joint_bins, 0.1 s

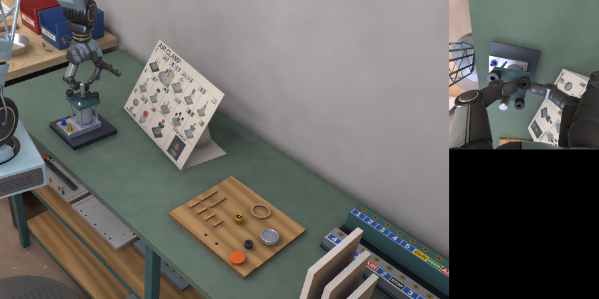R joints -36 20 4 126 -1 34 22, 453 349 165, 0 0 -100, 95 32 0, 22, tips 0 -24 158, 30 125 157, 0 21 160, -30 123 158. Torso joints 567. Camera -99 -1224 1187, 48 63 -61, 84 -54 10

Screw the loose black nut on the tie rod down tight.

128 128 128 128 129 129 128 29 128 131 128 128 128 128 128 126 128 128 128 128 128
